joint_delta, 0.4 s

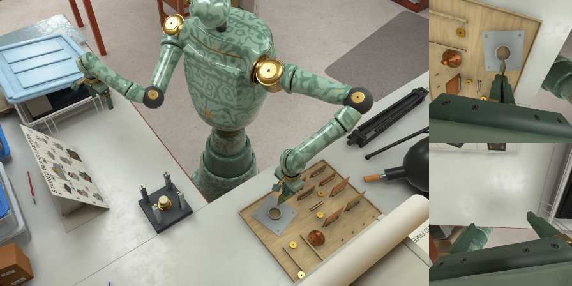R joints 63 -22 58 110 48 155 40, 408 -398 1041, 0 0 -100, 0 -100 0, 110. L joints 60 104 -92 126 -124 68 -8, 233 471 937, 0 0 -100, -28 -96 0, 2. Torso joints 399. Base. Camera 958 755 2142, -48 -42 -77, -64 77 -2

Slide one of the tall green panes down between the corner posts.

R500500501500500500500500 L538319607504435709584498 B500500500
